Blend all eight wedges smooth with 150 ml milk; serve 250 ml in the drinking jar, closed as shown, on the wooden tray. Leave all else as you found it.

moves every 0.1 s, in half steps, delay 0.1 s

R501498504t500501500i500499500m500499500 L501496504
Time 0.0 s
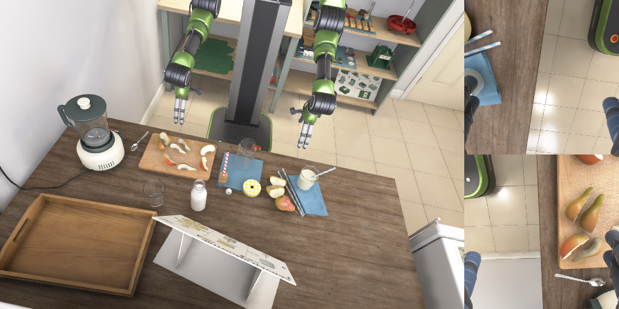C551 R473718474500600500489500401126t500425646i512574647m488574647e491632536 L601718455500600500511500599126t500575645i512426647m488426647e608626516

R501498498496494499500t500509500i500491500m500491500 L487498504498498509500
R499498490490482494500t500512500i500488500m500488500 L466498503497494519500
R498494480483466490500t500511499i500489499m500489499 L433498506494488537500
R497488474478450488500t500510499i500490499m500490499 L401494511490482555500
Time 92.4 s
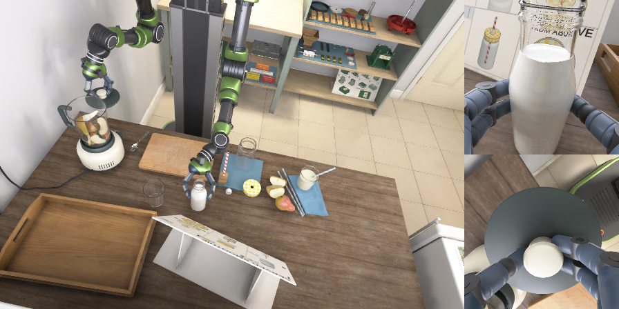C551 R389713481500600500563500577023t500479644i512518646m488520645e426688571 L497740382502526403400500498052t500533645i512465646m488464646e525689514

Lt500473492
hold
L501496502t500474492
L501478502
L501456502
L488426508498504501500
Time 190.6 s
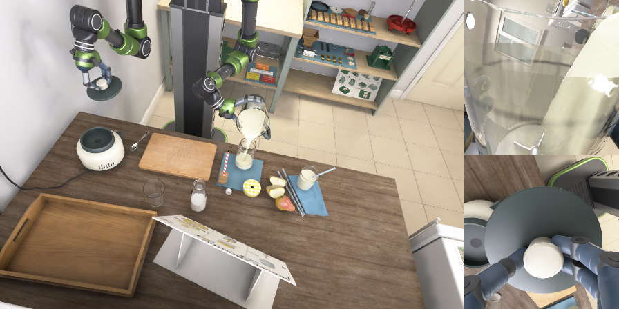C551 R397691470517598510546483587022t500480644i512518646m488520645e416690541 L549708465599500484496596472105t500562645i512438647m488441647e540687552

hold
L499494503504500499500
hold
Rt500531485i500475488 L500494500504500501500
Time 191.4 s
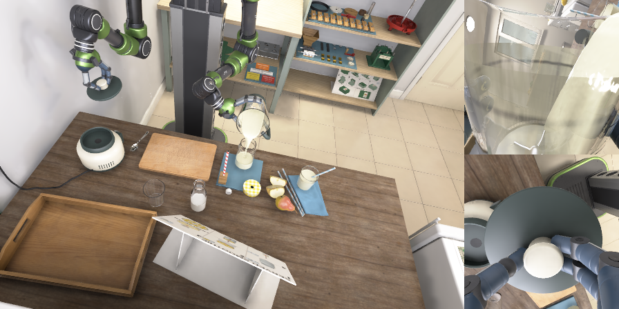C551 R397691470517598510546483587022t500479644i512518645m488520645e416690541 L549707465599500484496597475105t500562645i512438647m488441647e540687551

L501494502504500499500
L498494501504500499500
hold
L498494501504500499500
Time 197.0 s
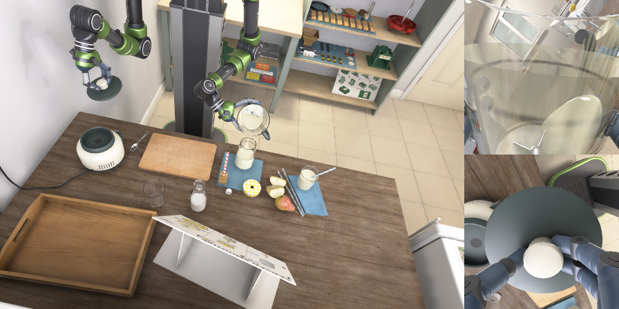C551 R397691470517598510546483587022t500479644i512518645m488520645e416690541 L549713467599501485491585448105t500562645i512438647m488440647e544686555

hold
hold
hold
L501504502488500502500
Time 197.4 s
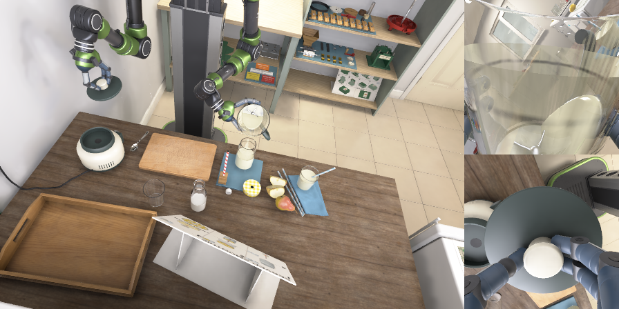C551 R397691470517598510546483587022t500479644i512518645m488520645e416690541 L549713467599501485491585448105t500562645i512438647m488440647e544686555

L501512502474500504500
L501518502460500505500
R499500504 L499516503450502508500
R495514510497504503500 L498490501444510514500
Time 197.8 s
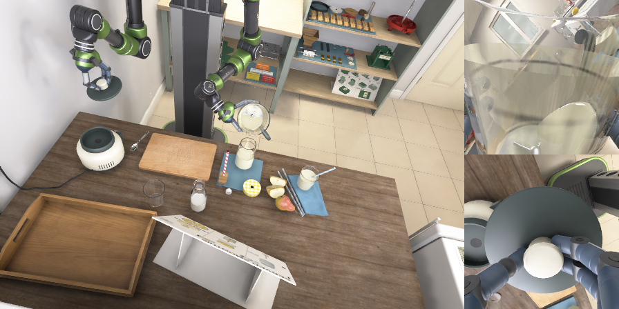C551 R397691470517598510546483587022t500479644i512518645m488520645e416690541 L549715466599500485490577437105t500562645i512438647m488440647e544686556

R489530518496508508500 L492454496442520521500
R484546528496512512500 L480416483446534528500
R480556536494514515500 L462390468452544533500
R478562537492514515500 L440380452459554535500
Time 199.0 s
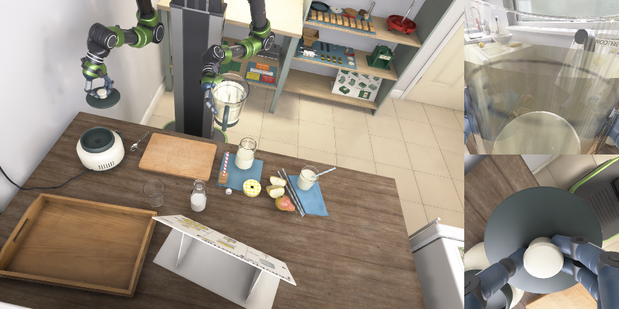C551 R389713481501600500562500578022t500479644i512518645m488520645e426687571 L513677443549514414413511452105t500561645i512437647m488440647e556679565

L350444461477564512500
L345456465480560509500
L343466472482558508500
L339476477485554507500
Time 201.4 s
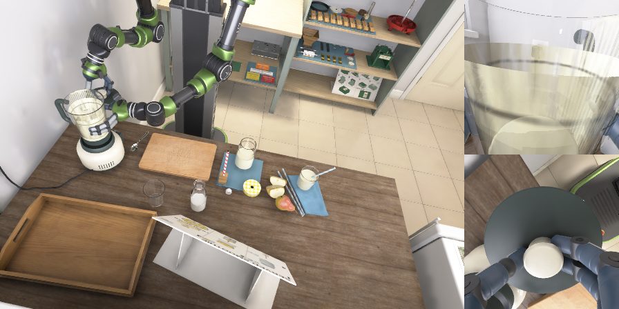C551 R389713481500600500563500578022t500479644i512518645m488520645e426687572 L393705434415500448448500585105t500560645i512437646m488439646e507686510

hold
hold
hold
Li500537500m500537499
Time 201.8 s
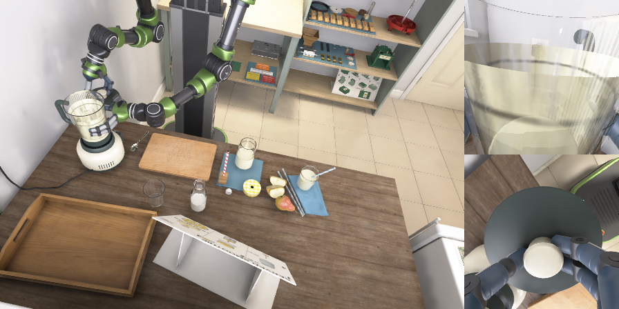C551 R389713481500600500563500578022t500479644i512518645m488520645e426687572 L393705434415500448448500585105t500560645i512437646m488439646e507686509

hold
hold
hold
hold
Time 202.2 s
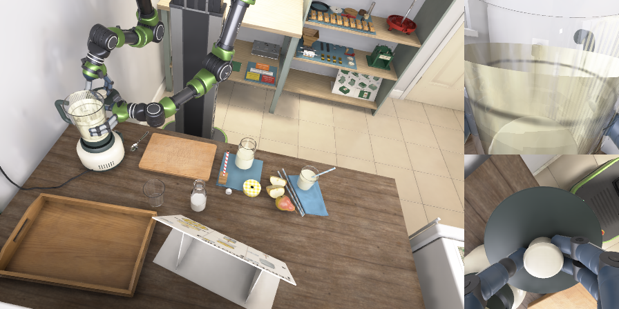C551 R389713481500600500563500578022t500479644i512518645m488520645e426687572 L393705434415500448448500585105t500560645i512437646m488439646e507686509

L501498504
L501504504
L501508504
L503510501
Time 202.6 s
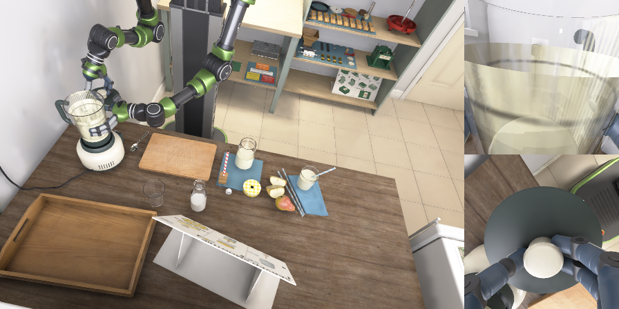C551 R389713481500600500563500578022t500479644i512518645m488520645e426687572 L393706434415500448448500585105t500560645i512437646m488439646e507686509

L503510501
L503512501
L503512501
L503510501
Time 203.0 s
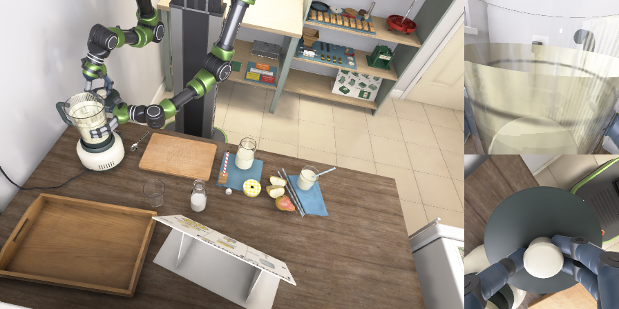C551 R389713481500600500563500578022t500479644i512518645m488520645e426687572 L393708434415500448448500585105t500560645i512437646m488439646e507686509

L503510501
L503512501
L501512502
L501510502
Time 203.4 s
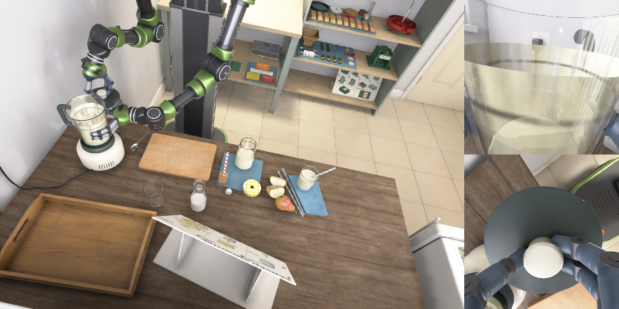C551 R389713481500600500563500578022t500479644i512518645m488520645e426687572 L393710434415500448448500585105t500560645i512437646m488439646e506685508

L501508504
hold
L503504503
L503496501
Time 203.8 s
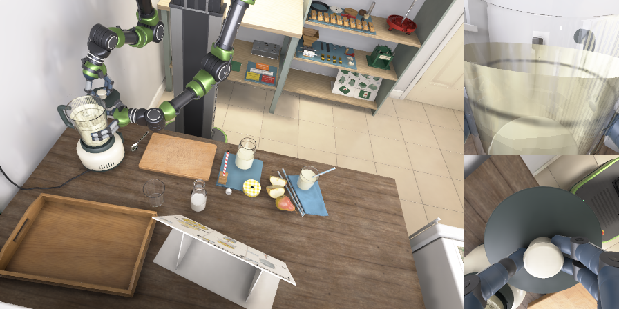C551 R389713481500600500563500578022t500479644i512518645m488520645e426687572 L393711434415500448448500585105t500560645i512437646m488439646e506685508

hold
hold
hold
hold
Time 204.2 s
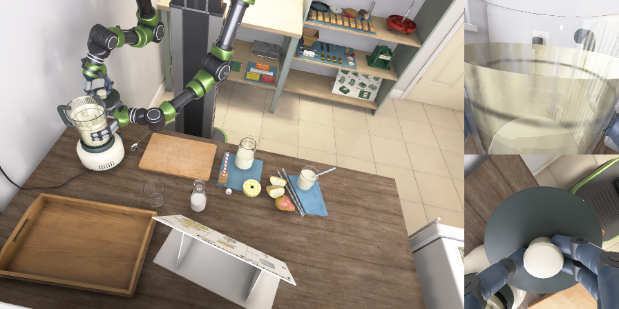C551 R389713481500600500563500578022t500479644i512518645m488520645e426687572 L393711434415500448448500585105t500560645i512437646m488439646e506685508

hold
hold
hold
hold
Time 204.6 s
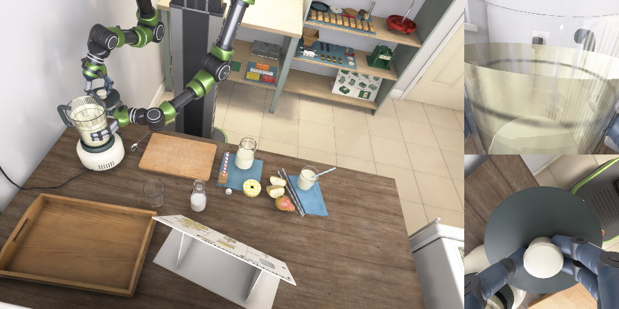C551 R389713481500600500563500578022t500479644i512518645m488520645e426687572 L393711434415500448448500585105t500560645i512437646m488439646e506685508

hold
L503498501t500473501i500525502m500524501
Lt500494501i500506501m500506501
Lt500501500i500499500m500499500
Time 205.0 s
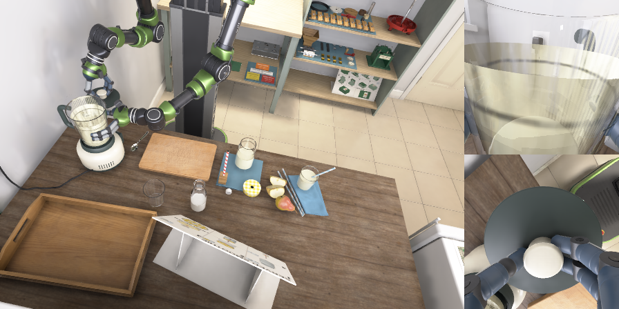C551 R389713481500600500563500578022t500479644i512518645m488520645e426687572 L393711433415500448448500585107t500561645i512436646m488439646e506685508

Lt500502500i500498500m500498500
Lt500502500i500497500m500497500
Lt500505500i500495500m500495500
Lt500511501i500492500m500489500
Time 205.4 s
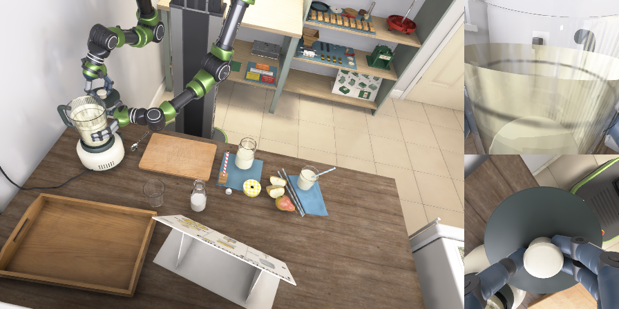C551 R389713481500600500563500578022t500479644i512518645m488520645e426687572 L393711433415500448448500585115t500566644i512432646m488435646e506685508

Lt500511501i500494501
Lt500506501
hold
hold
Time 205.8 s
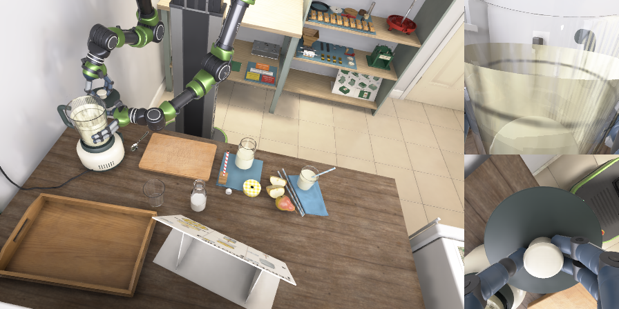C551 R389713481500600500563500578022t500479644i512518645m488520645e426687572 L393711433415500448448500585126t500576645i512426647m488425646e506685508

hold
R500492500
R493474498500504500500
R485448492500506500500 L506498506
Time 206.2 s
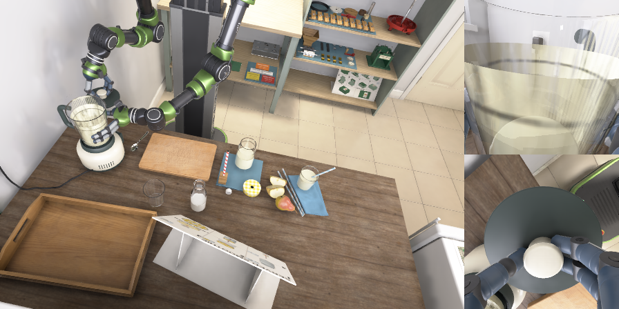C551 R388712481500600500563500578022t500479644i512518645m488520645e426687571 L393711433415500448448500585126t500576646i512426647m488425646e506685508

R475416481500510500500 L525498517
R471390470502512499500 L547498529
R472370452502512499500 L573500543
R477362438 L593498552t500494500i500506500m500507501
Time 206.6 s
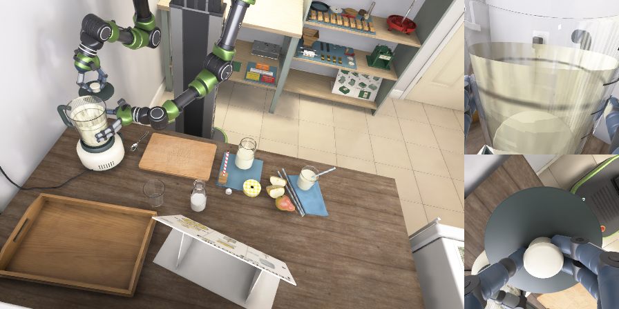C551 R384698477500600500567500574022t500479644i512518645m488520645e421690557 L398711437415501448448500585126t500576646i512426647m488425646e511687513

R490366419500502500500 L612496545500498500500t500487500i500512500m500513501
R505378399498496501500 L624492525503494497500i500511499m500512500
R521398379498492501500 L633486490506486492500t500490499i500510499m500510499
R535422364501490502500 L637482455508480487500t500490499i500511499m500510499
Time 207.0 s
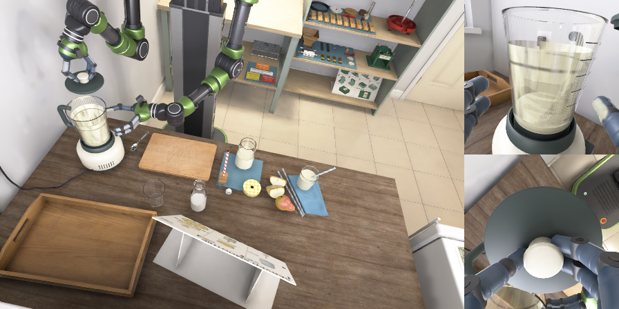C551 R383679462500600499567500574022t500479644i512518645m488520645e412688529 L416710441416503446446500584105t500562646i512440647m488440647e523690525

R547444356500490500500 L634478427511476482500t500489500i500511500m500511500
R553468360500490500500 L630478409515472480500t500494501i500505501m500505501
R549498381 L626476397516470478500t500499500i500502500m500501500
R540526411 L625476394516470478500t500493500i500506500m500505500
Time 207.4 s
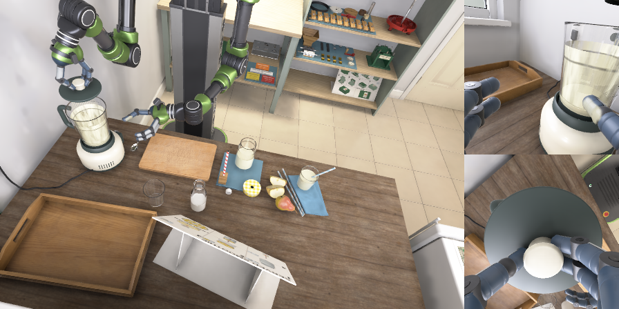C551 R391673440500600500563500577022t500479644i512518645m488520645e411682510 L436708429425515436435500576088t500553646i512448647m488448647e526691529

R527546447 L624474392518468477500t500478498i500517499m500517499
R515554476 L622474392520468477500t500499500i500501500m500501500
R506548494 L622474392523466475500m500496500
R502540499 L623474394525464475500i500492500
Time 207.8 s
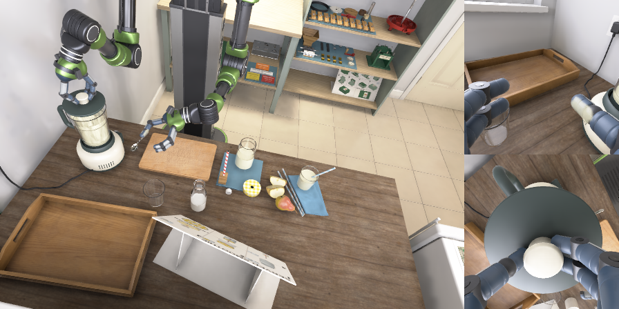C551 R394680433500600500563500578022t500479644i512518645m488520645e413682510 L456704412438531427424502565076t500547646i512454647m488454647e525690524

R500530500 L626474396528460476500
R501528502 L629476399530456477500
R501524502 L632478402534452481500
R501526504 L636482407537448484500
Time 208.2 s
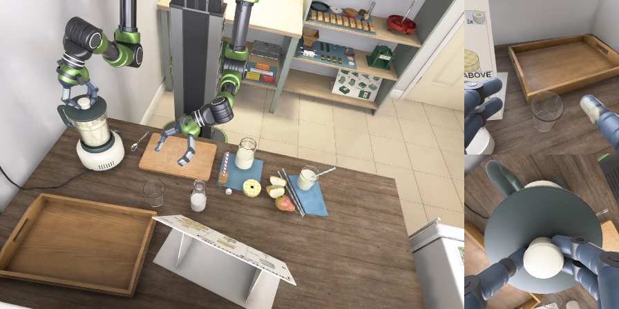C551 R394683433500600499563501578022t500480644i512518645m488520645e414683513 L476701395460549423412502548083t500551646i512451646m488451647e525689514

L638488415540444487500
R499520503t500532483i500476490m500475490 L638494421544440492500
R499510503 L636502434546434500500
R499502503 L630512447547432508500
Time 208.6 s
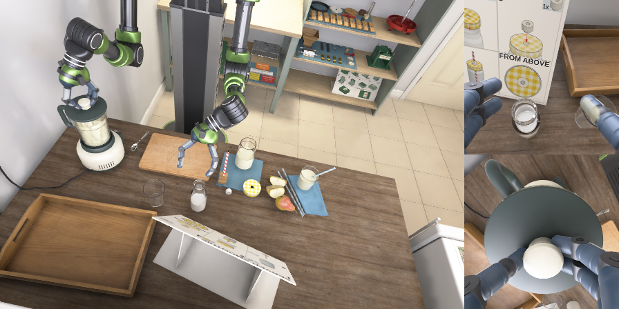C551 R394684433500600499563501578022t500480644i512518645m488520645e414683513 L498701383485567428402499519083t500551646i512451646m488451647e526686503

R499500503 L620524463547430514500
L611530478546430519500
L602538492543428522500
L598544504542428524500
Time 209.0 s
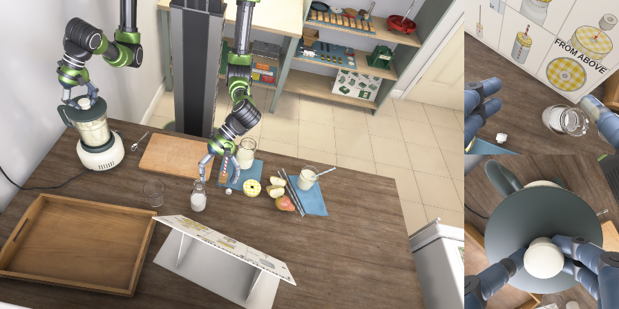C551 R394684433500600500563500578022t500480644i512518645m488520645e413683513 L517706378503583445402490480083t500551646i512451646m488451647e529684496

L593552514540428525500
L592558523538428525500
L589564534538426525500
L586570545538426525500
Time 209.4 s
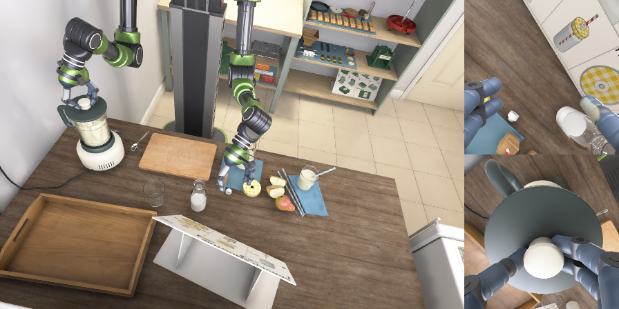C551 R394684433500600500563500578022t500480644i512518645m488520645e413683513 L532715381508594466419486443083t500551646i512451646m488451647e532683494

L583578559537426524500
L579582569535428522500
L574582572533430518500
L567576570528436516500
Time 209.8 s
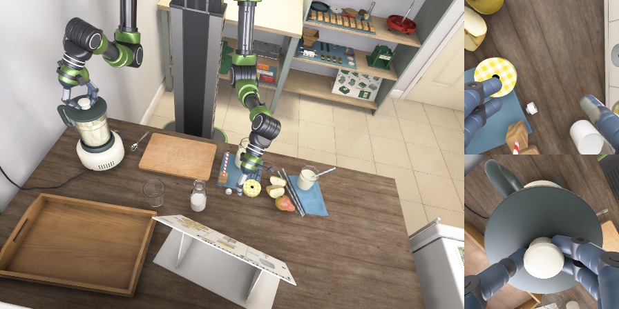C551 R394684433500600500563500578022t500480644i512518645m488520645e413683513 L543726389505599485445490417083t500551646i512451646m488451647e534684496

L553562558523448511500
L538544546515462508500
L520526529510478505500
hold
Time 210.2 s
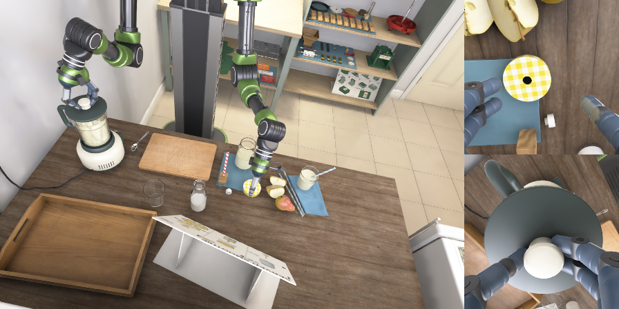C551 R394684433500600500563500578022t500480644i512518645m488520645e413683513 L552736399500600499472499404083t500551646i512451646m488451647e535685501

hold
hold
hold
R501496502
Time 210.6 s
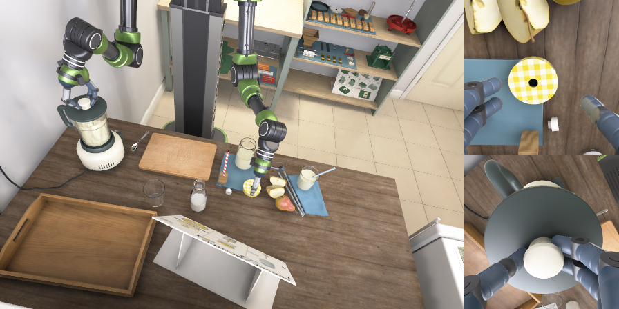C551 R394684433500600500563500578022t500480644i512518645m488520645e413683513 L552737400499600500473500404083t500551646i512451646m488451647e535685501

R499492503
R498490501
R496492499 L501498502
R496502499t500531484i500475489m500473489
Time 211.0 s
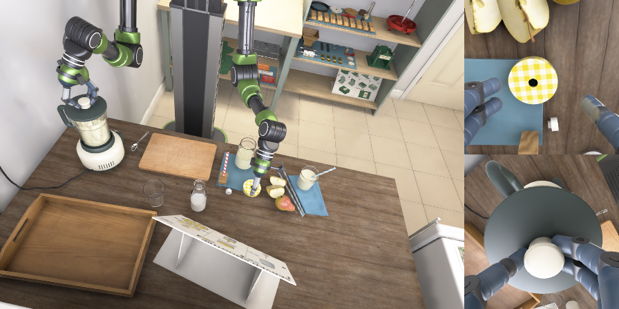C551 R394683433500600500563500578022t500480644i512519646m488520646e413683512 L552737400499600500473500404083t500551646i512451646m488451647e535685501

R496510501
R499516503
R499520503
R499524503
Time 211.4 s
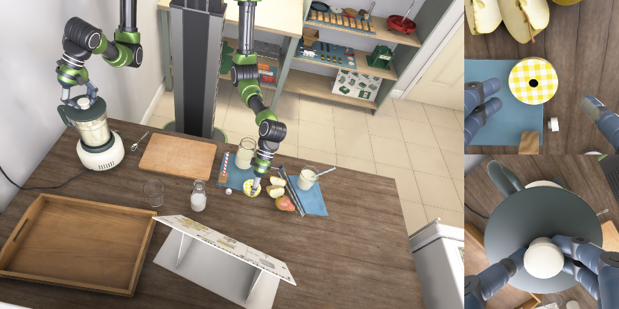C551 R393683433500600499563500578022t500480644i512518645m488520646e413683513 L552737400499600500473500404083t500551646i512451646m488451647e535685501

R499528503
hold
hold
R498520501
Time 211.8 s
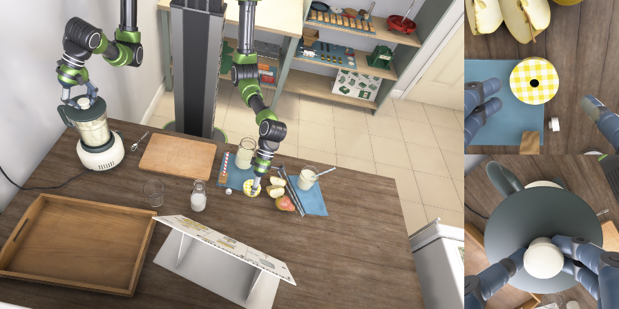C551 R393684433500600499563500578022t500480644i512518645m488520645e413683513 L552736400499600500473500404083t500551646i512451646m488451647e535685500

R500514500
R499508498
R499504498
R499502498
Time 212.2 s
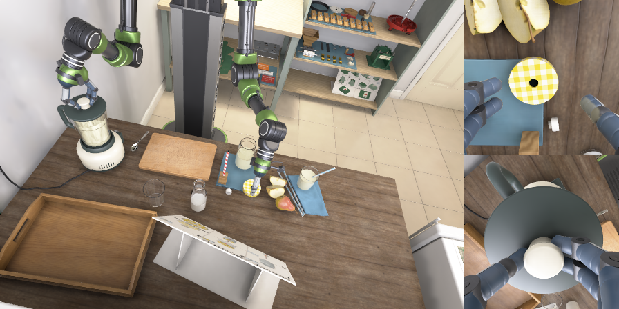C551 R393684433500600500563500578022t500480644i512518645m488520645e413683512 L552737400499600500473500404083t500551646i512451646m488451647e535685500

hold
hold
hold
R499498503
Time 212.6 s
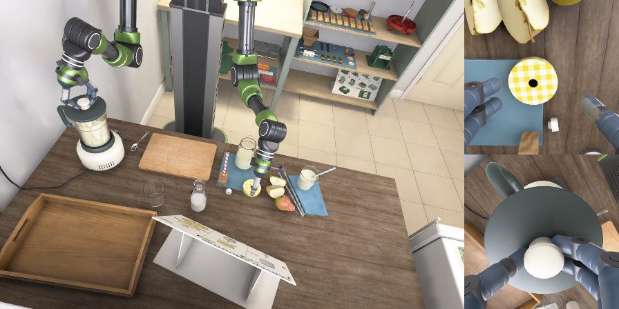C551 R393684433500600500563500578022t500480644i512519645m488520645e413683512 L552737400499600500473500404083t500551646i512451646m488451647e535685500

R499498503500500500500
hold
hold
Rt500520492i500485495m500484495
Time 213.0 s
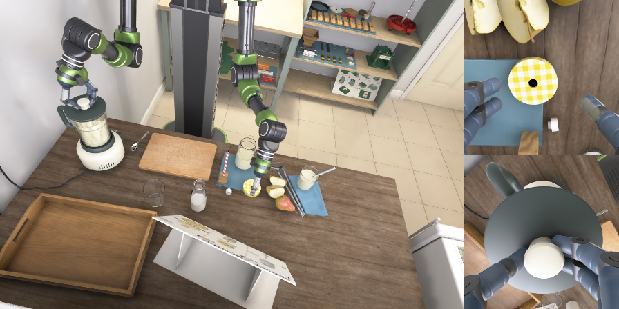C551 R393684433500600500563499578022t500480644i512519645m488520645e413683512 L552737400499600500473500404083t500551646i512451646m488451647e535685501

Rt500503499i500497499m500497499
Rt500499500i500501500m500501500
Rt500498500i500502500m500502500
Rt500497500i500503500m500503500
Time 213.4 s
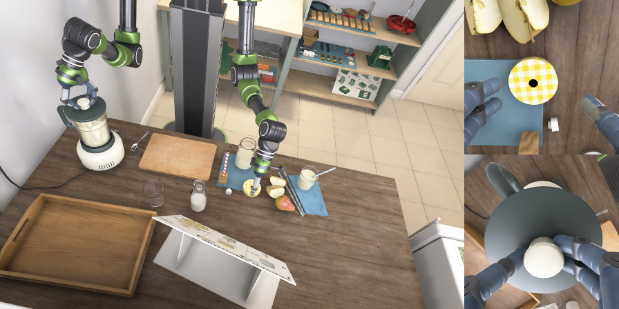C551 R393683433500600500563500578027t500478644i512521646m488523646e413683512 L552737400499600500473500404083t500551646i512451646m488451647e535685501

Rt500494500i500507500m500506500
Rt500484500i500518500m500516500
R501500502t500478501i500525500m500525500
Rt500473501i500531500m500532499
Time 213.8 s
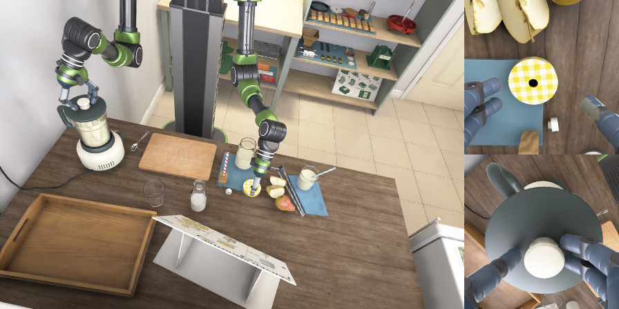C551 R393683433500600500563500578057t500463645i512537646m488537646e413683512 L552737400499600500473500404083t500551646i512451646m488451647e535685501

Rt500482501i500521500m500522500
Rt500490500i500509500m500509500
Rm500500501
hold
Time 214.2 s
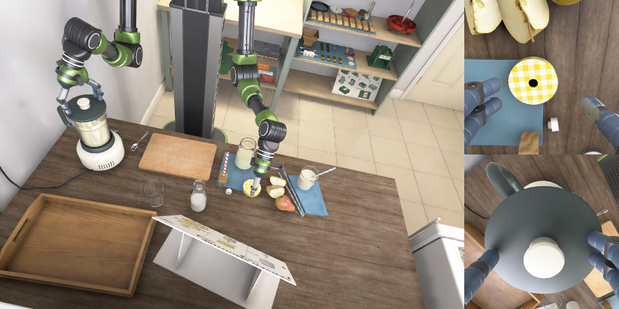C551 R393684433500600500563500578095t500445646i512556647m488557646e413683512 L552737400499600500473500404083t500551646i512451646m488451647e535685501

Rm500498500
R499492503
R499474503
R505452503497500499500
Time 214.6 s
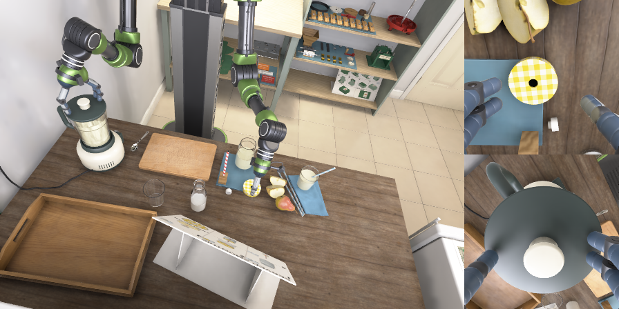C551 R393683433500600500563500578094t500444646i512556647m488555647e413683512 L552737400499600500473500404083t500551646i512451646m488451647e535685501

R517428501496500493500
R542422499492502482500
R580434495484504465500
R614460494481508449500
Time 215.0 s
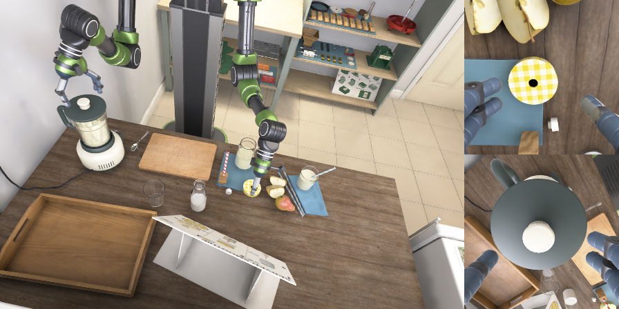C551 R399672432508600496563498577094t500444646i512556647m488555647e413680506 L552737400499600500473500404083t500551646i512451646m488451647e535685501

R638490497483512434500
R645516501488518426500
R643538506497524421500
R635550508505528420500
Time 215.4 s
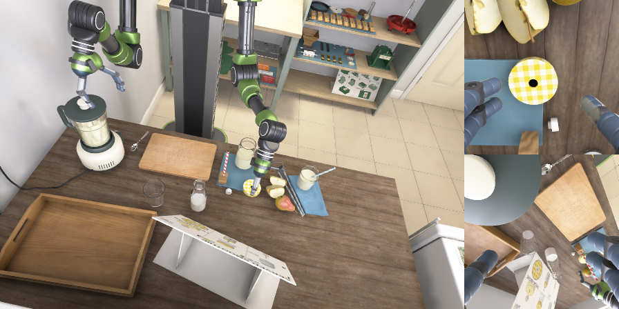C551 R421672431541590487566481573094t500444646i512556647m488555647e415682510 L552737400499600500473500404083t500551646i512451646m488451647e535685501

R626558513512532420500
R620564513517534423500
R615566517524536425500
R611566518529538427500
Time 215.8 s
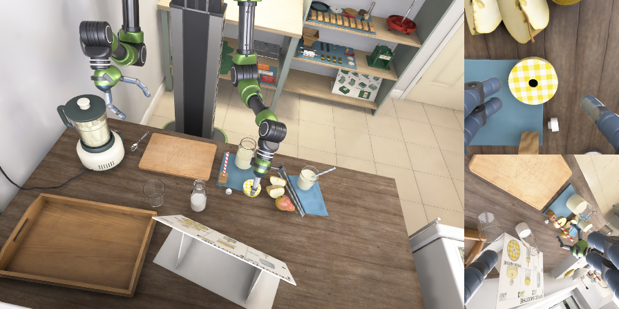C551 R441681433571568483563449559094t500444646i512556647m488555647e417687521 L552737400499600500473500404083t500551646i512451646m488451647e535685501

R606566520533538428500
R604566521536540431500
R600566522539538432500
R600566522542538436500 L499504504
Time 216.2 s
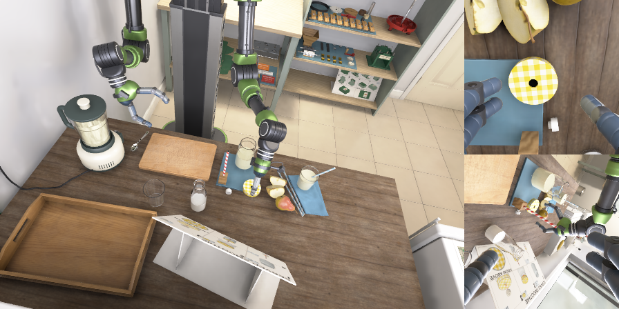C551 R456689435586545478551423538094t500444646i512556647m488555647e418689530 L552737400499600500473500404083t500551646i512451646m488451647e535685501

R599564524546538436500 L497518509499498498500
R597562525549538438500 L497534516
R595562526551536439500 L495544518
R593562526552536441500 L497550518
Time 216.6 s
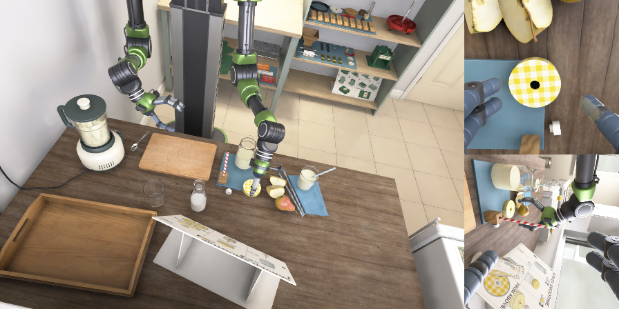C551 R472698438592522468526404509094t500444646i512556647m488555647e419690540 L552740401500600500474500403083t500551646i512451646m488451647e535685502

R593560526555534444500 L496550514
R592558529558534445500 L499546509t500496500i500505500m500505500
R592558529560532446500 L497540505
R592558529561532448500 L499532503t500496500i500505500m500505500
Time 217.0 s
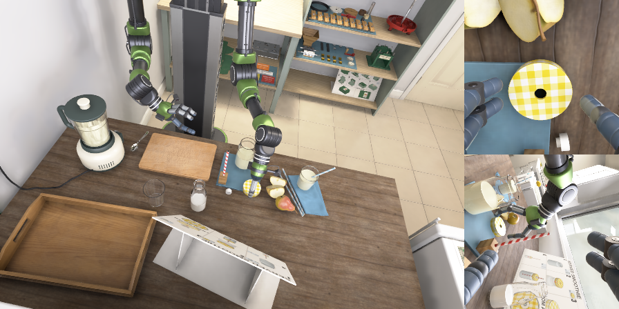C551 R489707442588504453491404474094t500444646i512556647m488555647e418691548 L551748403500600500474500403077t500548646i512454646m488454647e534686503

R590556529563530450500 L499520503t500496500i500505500m500505500
R590554529564530452500 Lt500496500i500505500m500505500
R588552530567530453500 Lt500496500i500505500m500505500
R588552530567530455500 Lt500500499i500505500m500505500
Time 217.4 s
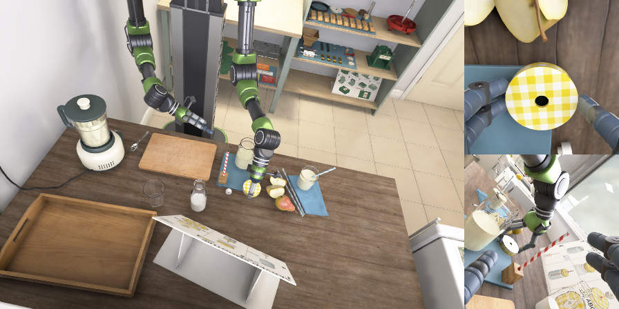C551 R503715446580500440461424449094t500444646i512556647m488555647e418691549 L551751403500600500474500403069t500544646i512458646m488458647e534686503

R587552528568528459500 Lt500493499i500506500m500505500
R589550528569528460500 Lt500481497i500513498m500513498
R588550526572528462500 Lt500470494i500520497m500520497
R587548526570528464500 Li500521496m500521496
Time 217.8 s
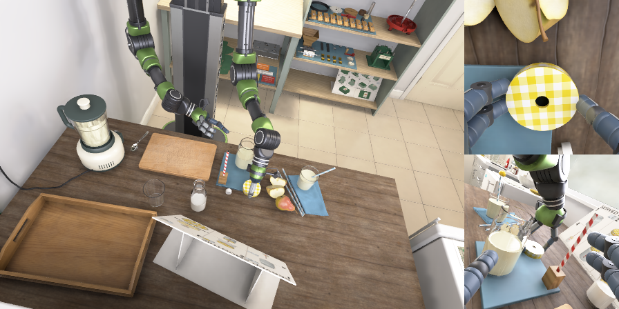C551 R516723449570507429438457434094t500444646i512556647m488555647e419691547 L551751403500600500474500403065t500542645i512460646m488460647e534686503

R582544526567526467500 Lt500470494i500523496m500523496
R573538522560524472500
R559528519549520477500
R540520514537514484500 Lt500471494
